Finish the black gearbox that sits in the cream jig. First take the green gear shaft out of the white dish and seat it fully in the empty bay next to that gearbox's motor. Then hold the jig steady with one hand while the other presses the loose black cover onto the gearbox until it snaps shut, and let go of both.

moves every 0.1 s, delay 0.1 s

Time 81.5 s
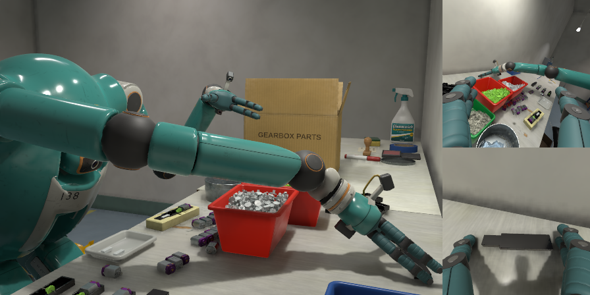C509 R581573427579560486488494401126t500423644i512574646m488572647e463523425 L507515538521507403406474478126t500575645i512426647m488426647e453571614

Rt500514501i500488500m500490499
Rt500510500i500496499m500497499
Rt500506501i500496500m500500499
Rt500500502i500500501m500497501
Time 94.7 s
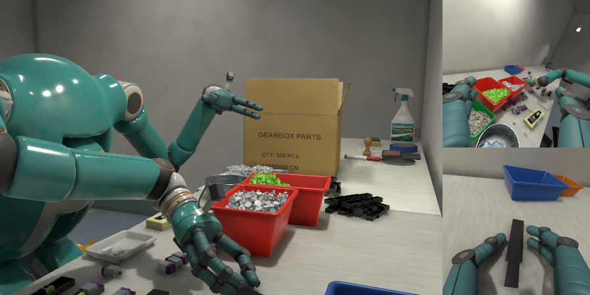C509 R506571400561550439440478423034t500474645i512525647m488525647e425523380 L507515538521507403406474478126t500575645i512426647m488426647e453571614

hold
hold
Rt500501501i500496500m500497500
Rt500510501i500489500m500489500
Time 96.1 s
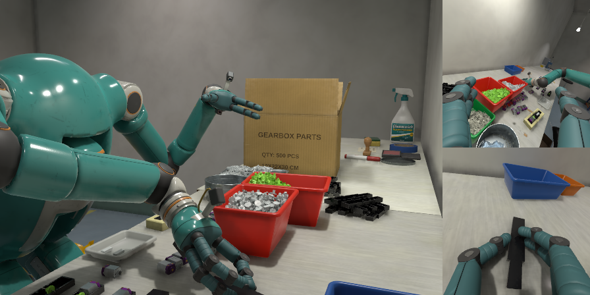C509 R506572400561550438440478423015t500483644i512511644m488519646e426522380 L507515538521507403406474478126t500575645i512426647m488426647e453571614

R500496500
R500492500t500505499i500500501m500491497
R500487500t500502500i500503501m500493498
R500483500t500501500m500494498
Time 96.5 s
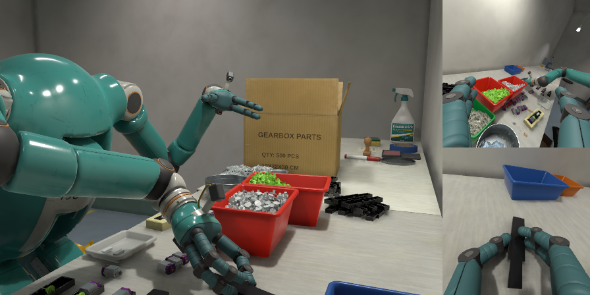C509 R506570400561550439441478423015t500483644i512511644m488519647e426521380 L507515538521507403406474478126t500575645i512426647m488426647e453571614

R500481500i500503501
R500487500
Rt500503499
hold
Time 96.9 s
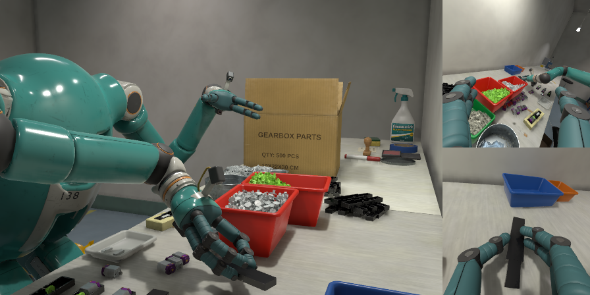C509 R506564400561550439441478423018t500482645i512514645m488519646e425517379 L507515538521507403406474478126t500575645i512426647m488426647e453571614

hold
R501498500 L500498500
R501491500e497500500 L500492500e500492501
R501483500500500499500e494498500 L499484500e499484501
R500477500e493492501 L499477500500500499500e500478501
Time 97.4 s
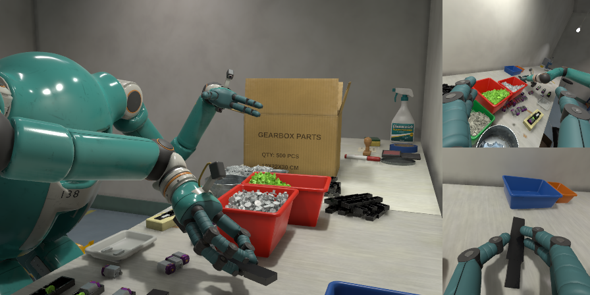C509 R506561400561550439440478423018t500482645i512514646m488519646e425517379 L507512538521507402406474478126t500575645i512426647m488426647e454570614

R499473500e494487501 L500473500e502475502
R500471500499500500500e495483502 L500472501e502474502
R500474500e495482502 L499475500500500500500e500476501
R500476500e495483503 L499477500e499477500
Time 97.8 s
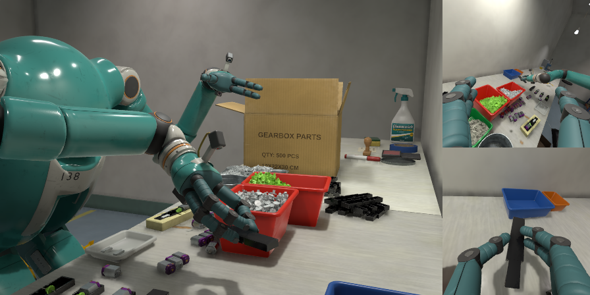C509 R506549400561549438440478423018t500482645i512514646m488519646e422512380 L507501538521507402406475478126t500575645i512426647m488426647e455559615

R500478500500500499500e495482503 L500478500e498478500
R500480500e495482504 L500480500e497478500
R500482501e494483504 L500481500e496478500
R500484501500500501500e494484505 L501482500e494478500
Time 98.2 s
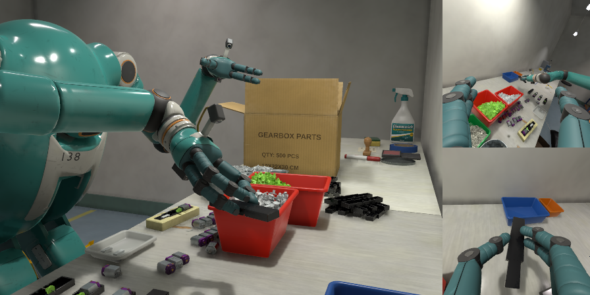C509 R506539400562548438440478423018t500482645i512514646m488519646e420504382 L507491538521506402406475478126t500575645i512426647m488426647e454549615

R500491500e493485506 L501489500e490481498
R499500500501500501500e495492504 L501498500500500501500e491489500
R499505500 L501503500
hold
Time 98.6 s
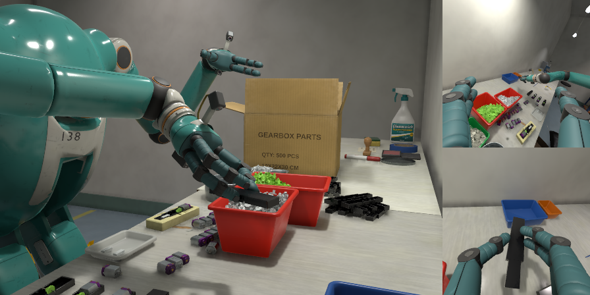C509 R506537400561550438440478423018t500482645i512514646m488519646e418498384 L507488538521507402406474478126t500575645i512426647m488426647e451542615

L500497500
hold
R499499501500499501500 L499499499t500497500i500503500m500503500
R496499508501495503500 L496502494503502499500t500489500i500511500m500511500
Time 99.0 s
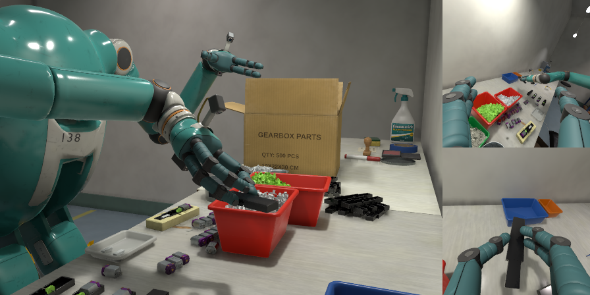C509 R506537400561550439440478423018t500482645i512514646m488519646e418499384 L507488538521507402406474478126t500575645i512426647m488426647e450542615

R492499518502489505500 L491505486506504497500t500488500i500512500m500512500
R489499526502485506500 L487510479509506494500t500490500i500511500m500511500
R487500531503482507500 L484516475511508493500t500492500i500511500m500511500
R486501533503480507500 L484522476512509493500t500494500i500511500m500511500
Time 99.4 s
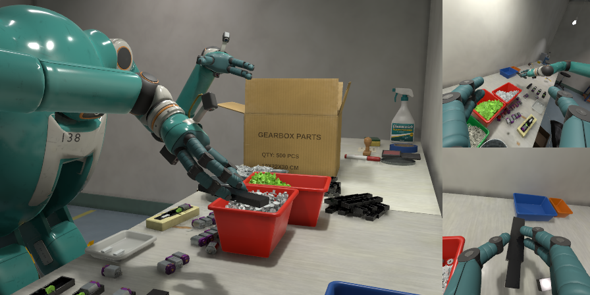C509 R502537409567556451457476413018t500482645i512514646m488519646e415497382 L503492531515516402403482482105t500562646i512440647m488440647e453540615

R486500532503479507500i500499500m500494498 L486528478512510492500t500494500i500511500m500511500
R486501532503479506500 L487531480511511492500t500494500i500511500m500511500
R486501533503480505500 L489533482511511493500t500493500i500510500m500510500
R486501533502479504500 L491534485511511493500t500492500i500504500m500504500
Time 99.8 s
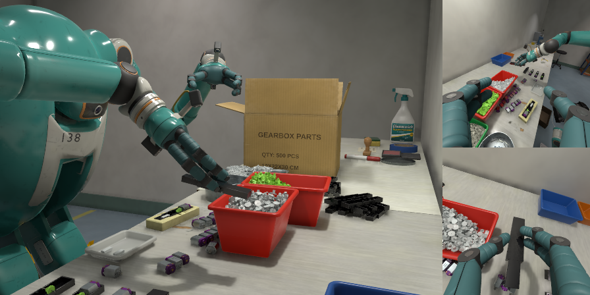C509 R497538424572564475488477403017t500482645i512514646m488519646e411493379 L496505522503531405400495495084t500554646i512453647m488453647e455539615

R486501533502479504500 L492535486511511493500t500492500i500504500m500504500
R486501532503479503500i500501500 L492535486511512493500t500491500
R487501532503478502500 L492536487510513493500t500501500i500503500m500503500
R487501532502478501500 L493536488509513493500t500502500i500501500m500501500
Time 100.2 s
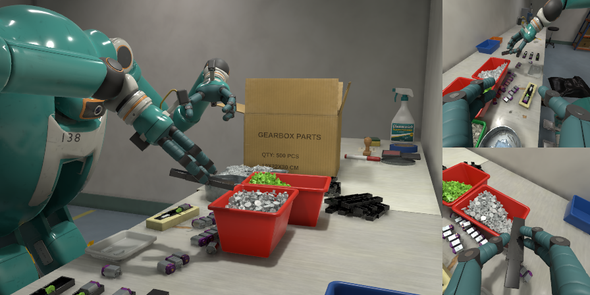C509 R491538439573568501520480404017t500482645i512514646m488519646e407491378 L492521516491547412401505513069t500545646i512458647m488458647e458539613

R486502533503478500500e495494498 L493537488510513494500t500498500
R486502533503479499500e497495499 L494537489510513494500
R487503532503479498500 L494537489509514494500
R487505533503479498500 L493537489508514495500t500499500i500502500m500502500
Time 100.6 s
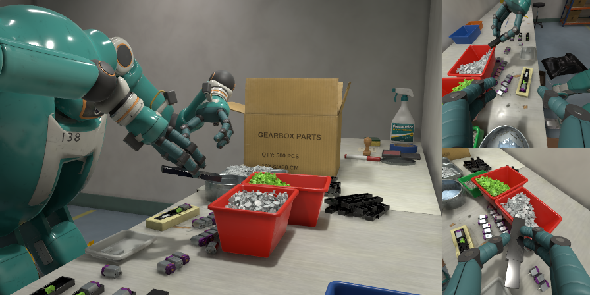C509 R485539454569567526549483415018t500482645i512514646m488519646e405489377 L489538511479560423407511534068t500544646i512459647m488459647e462539610

R487508532504479497500 L494537489508514495500t500496499i500505499m500505499
R488512530504479496500 L495536490507514495500t500499500i500501500m500501500e510505484
R488516528504479495500 L495535491507514496500i500499500m500499500
R490522524504479495500 L495529492506512497500t500501500
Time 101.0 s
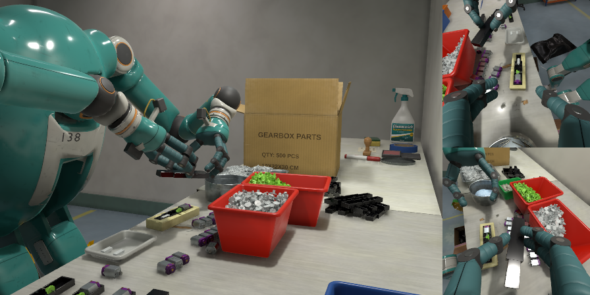C509 R479544469560562550573483433018t500482645i512514646m488519646e406491377 L487554507469570436417513554063t500542646i512461647m488461647e466540604

R494529517505480494500 L497521493504509497500
R497530508505483494500 L498513496503505499500
R499526502504486495500
R500515499502491497500 L500500500500500500500
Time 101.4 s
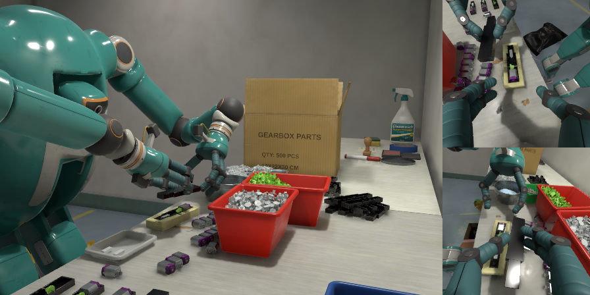C509 R477555475549553569587480454018t500482645i512514646m488519646e408495379 L485562505464575444424511564065t500542646i512460647m488460647e469541599

R500505500
hold
R500500500
hold
R498502506
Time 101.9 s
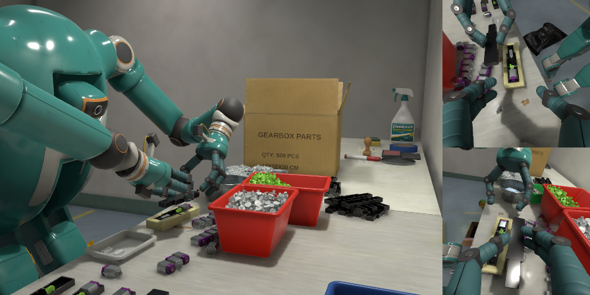C509 R477558475546552572589479459018t500482645i512514646m488519646e412492380 L485562505464574444424512564065t500542646i512460647m488460647e469541599

R495505513
R493508518
R492508520501501499500
R493508518
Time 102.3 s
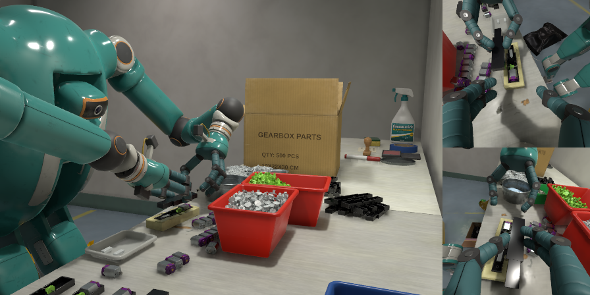C509 R475560480546552572589479459018t500482645i512514646m488519646e411499381 L485562505464574444424512564065t500542646i512460647m488460647e469541599

R495508513
R497508508
R498508503
R499505501
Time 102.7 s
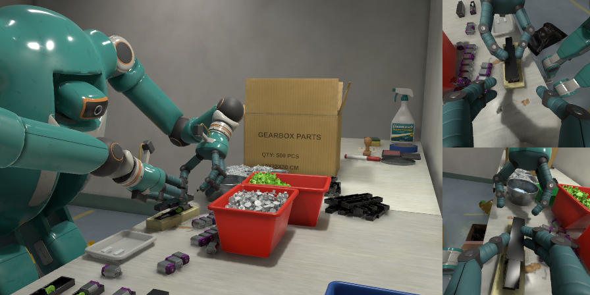C509 R473563486547551572588479458018t500482645i512514646m488519646e409510383 L485562505464574444424512564065t500542646i512460647m488460647e469541599

hold
hold
R500501498
R500502497
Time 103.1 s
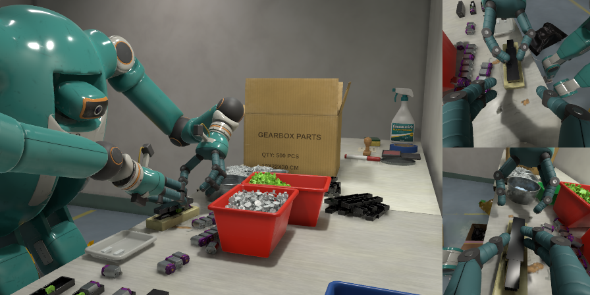C509 R473565486547551572588478458018t500482645i512514646m488519646e409511384 L485562505464574444424512564065t500542646i512460647m488460647e469541599

R500503497
R500504499
R500504500
R500504501
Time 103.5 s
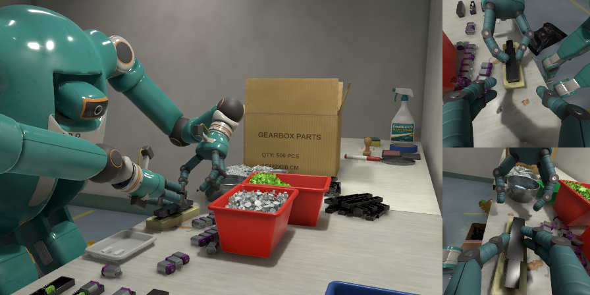C509 R473566485547551572588478458018t500482645i512514646m488519646e409511383 L485562505464574444424512564065t500542646i512460647m488460647e469541599

R500503500
R500503500
Ri500499500
Rt500504499m500494498
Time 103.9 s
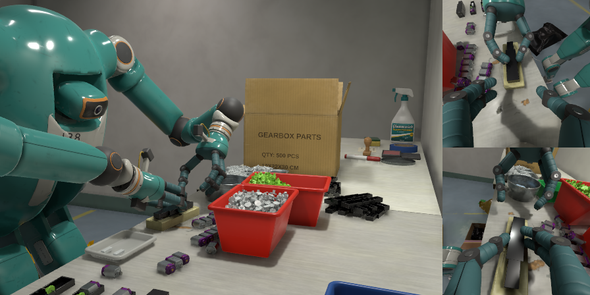C509 R473567485547551572588478458018t500482645i512514646m488519646e408512384 L485562505464574444424512564065t500542646i512460647m488460647e469541599

Rt500505498i500498499m500493498
Rt500506498i500497499m500492498
Rt500507498m500491498
Rt500508498i500497499m500490497
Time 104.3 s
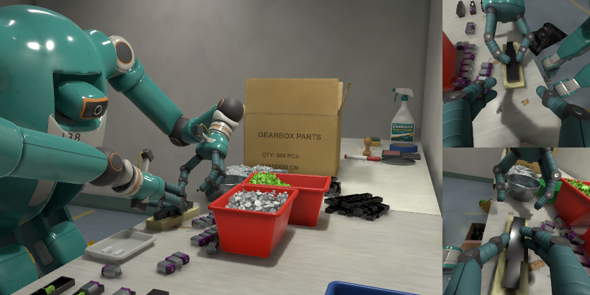C509 R473567485547551572588478458016t500482645i512513645m488519646e408512384 L485562505464574444424511564065t500542646i512460647m488460647e469541599

hold
hold
R500501499t500507498 L499505496
R500500499t500503499m500496499 L497509492
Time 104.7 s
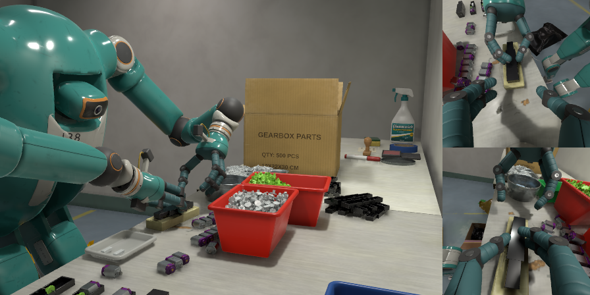C509 R473567485547551572588478458014t500483645i512510644m488519646e408512384 L485562505464574444424512564065t500542646i512460647m488460647e469541599

Rt500499500i500501500m500501500 L495512489
R500499500 L495513488500499499500
R500495500t500498500i500503500m500501500 L496513489
R501489500t500500499i500501500m500499500 L496511491
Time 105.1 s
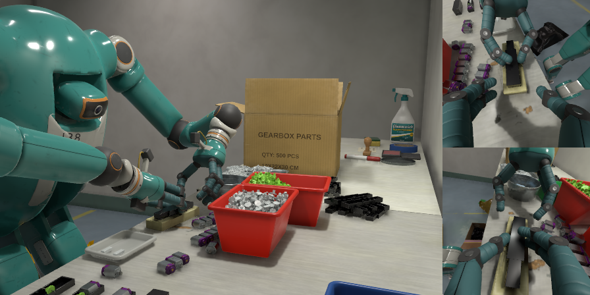C509 R472567485547551572588479458017t500481645i512511644m488520647e408512384 L483567500464575444424512564065t500542646i512460647m488460647e468544596

R503486498499500501500t500497500i500504501m500502500 L497509493
R506486497498501502500t500489500i500515502m500511500 L497507495t500496500i500504500m500504500
R510491494496502505500t500480501i500525502m500519500 Lt500488500i500512500m500512500
R513496492494503507500t500479501i500526502m500520500 Lt500488500i500512500m500512500
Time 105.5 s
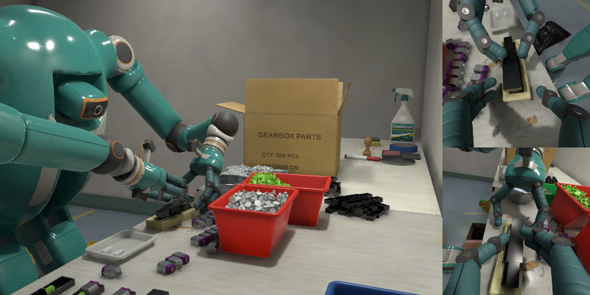C509 R474562484546553571588479458025t500477645i512516645m488523647e410507383 L482571497465575444424512564064t500542646i512460647m488460647e467545594

R514498491493504508500t500485500i500519501 Lt500499500i500501500m500501500
R513500492493504508500i500510500 Lt500495499i500504499m500504499
R512500493493503507500 Lt500496500i500504500m500504500
R510500494495502506500 Lt500495499i500504499m500504499
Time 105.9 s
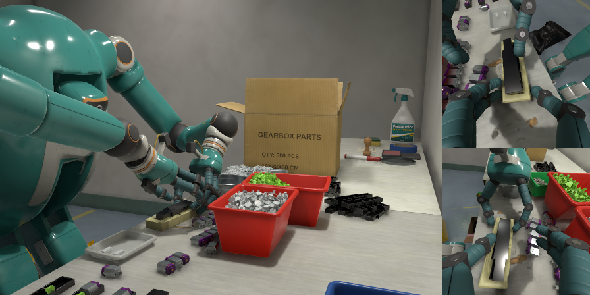C509 R479561481543564563588485455067t500457646i512541647m488542647e418498384 L482572497465575444424512564048t500533646i512468647m488468647e467546594

R506500497497501503500 Lt500493498i500506499m500506499
R502500499 Lt500489497i500507498m500508498
Lt500490498
Lt500490498i500507499m500510498
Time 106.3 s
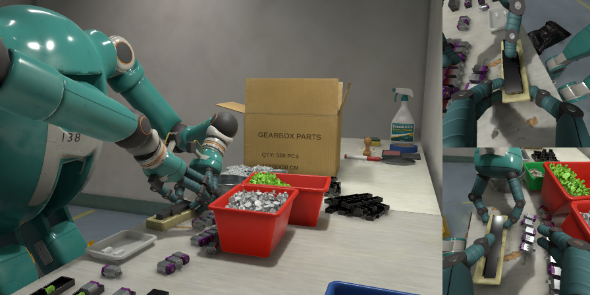C509 R482561479541569559588488454070t500456646i512543647m488543647e422494385 L482572497465575444424512564040t500529645i512473646m488471646e467546594

Li500508499
hold
R499500500t500504500i500496500m500496500
R496500502502499498500t500512500i500488500m500488500
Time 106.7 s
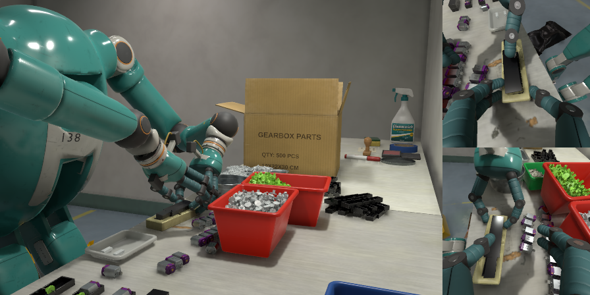C509 R482561479541569559588487454070t500456646i512543647m488543647e422493385 L482572497465575444424512564039t500529645i512473646m488471646e467546594

R493500504504497495500t500512500i500488500
R490500505505496494500t500512500i500488500m500488500
R490499506506495493500t500503499i500498499m500498499
R490500506506496493500t500506499i500495499m500495499
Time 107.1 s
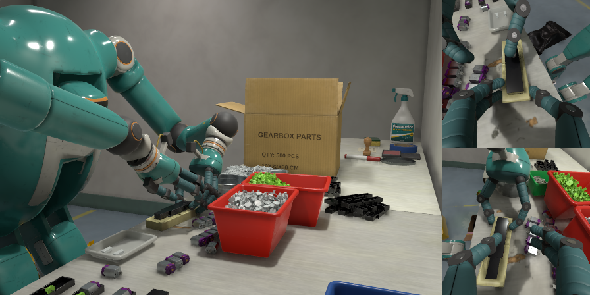C509 R479561481543563565589484457044t500469646i512530647m488530647e418497384 L482572497465575444424512564039t500529645i512473646m488471646e467546594

R490500506506496493500t500501500i500499500m500499500
R490501506506496493500t500504500i500496500m500496500
R491503505505496494500t500501500i500498500
R493506504503498496500t500503500m500498500
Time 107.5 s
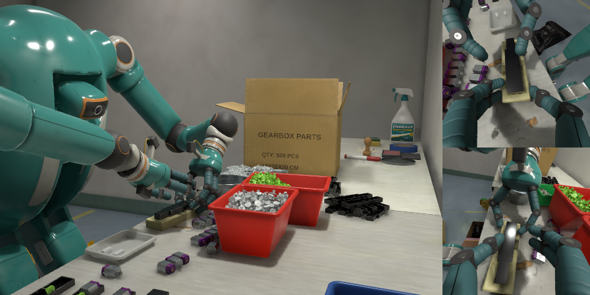C509 R475561484545553572589478461038t500472645i512527646m488528646e412503382 L482572497465575444424512564039t500529645i512473646m488471646e467546594

R496510503t500506498i500496499m500496499
R498512502t500501500i500499500m500499500
R500511500t500498501
R500509500i500501501
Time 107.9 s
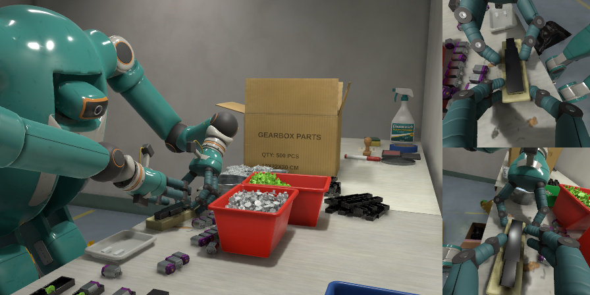C509 R473565485545550574589476461032t500476644i512525646m488525646e410508383 L482572497465575444424512564039t500529645i512473646m488471646e467546594

R500506500
R500503500
hold
Rt500505500i500496500m500497500
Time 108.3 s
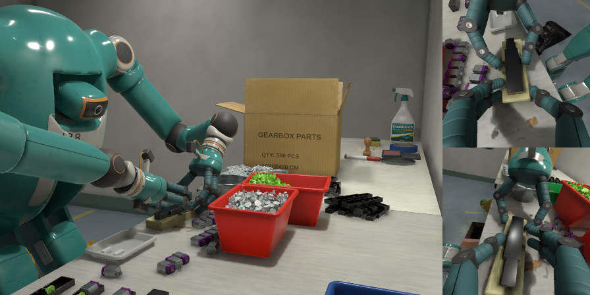C509 R473567485545550574589476461035t500473646i512526647m488526646e410510383 L482572497465575444424512564039t500529645i512473646m488471646e467546594

Rt500506500i500490500m500490500
Ri500495500
Rt500506500i500495500m500496500
Rt500502500i500499500
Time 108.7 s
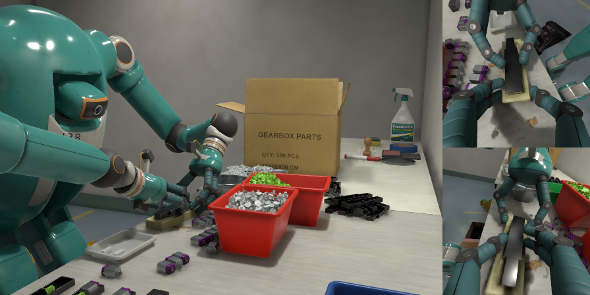C509 R473567485545550574589476461023t500478646i512520647m488518646e410510383 L482572497465575444424512564039t500529645i512473646m488471646e467546594

Rt500504498i500497499m500499499
Rt500505498i500496499m500497499
Rt500504498i500497499m500498499
Rt500504499i500498499m500497499
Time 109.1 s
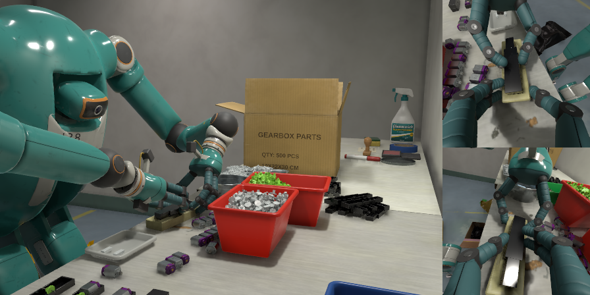C509 R473567485545550574589476461020t500480645i512516646m488518646e410510383 L482572497465575444424512564039t500529645i512473646m488471646e467546594

hold
Rt500504499i500499500 Lt500491498i500507498m500508498
Rm500496499
Ri500499500
Rt500505499 Lm500509498
R500498500i500499500
R500496500m500495499
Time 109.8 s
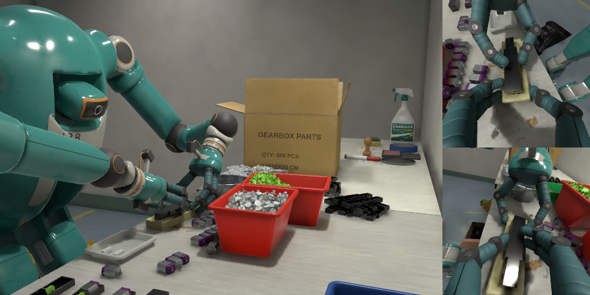C509 R473567485545550574589476461018t500481645i512514645m488518646e410510383 L482572497465575444424512564039t500529645i512473646m488471646e467546594

R500495500t500505498i500498500
R500495500t500504499i500499500m500495499
Rt500503499
Ri500501500
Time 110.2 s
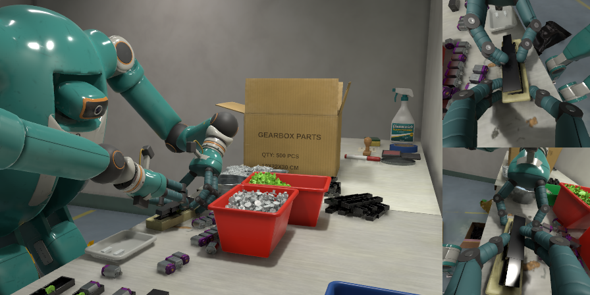C509 R473565485545550574589476461017t500482645i512513645m488519647e410509383 L482572497465575444424512564039t500529645i512473646m488471646e467546594

hold
hold
R498500502498501498500
R497501502496502496500
R497502502497502497500
